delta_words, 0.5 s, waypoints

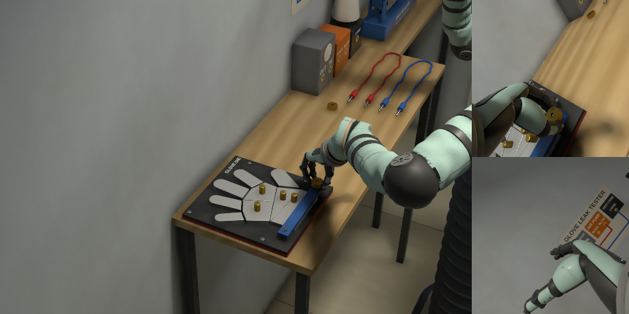R 293 614 1604, -90 -17 -41, -42 5 91, 81, tips 13 -10 103, 18 89 104, 3 89 105. L 167 1049 1290, 1 100 -1, 67 -1 -74, 21, tips 13 -22 104, 20 -55 106, 5 -56 105. Base. Camera 1096, -1 60 80, 100 2 0

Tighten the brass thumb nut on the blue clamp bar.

R away 1 L left 2 near 1 cw 47 close 15t501488497i499507497m500508497
